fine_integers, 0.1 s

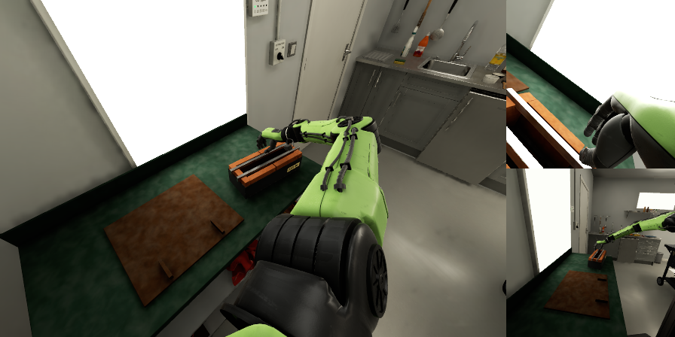R 392 -698 162, 32 -2 -95, 94 -14 32, 16, tips 15 33 124, 21 66 126, 4 61 125, -13 56 121. Base. Head -60 45. Camera 90 -71 725, 35 -62 -70, -87 -49 0
39228,-69816,16228,21860,18920,3394,1578,1481,3268,12419,2098,6577,12574,352,6115,12481,-1272,5564,12131,0,0,0,-10535,7807

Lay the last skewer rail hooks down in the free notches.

39157,-69788,18845,21874,18879,3367,1590,1483,3231,12396,2101,6569,12575,352,6195,12488,-1274,5590,12198,-21,0,2,-10533,7808
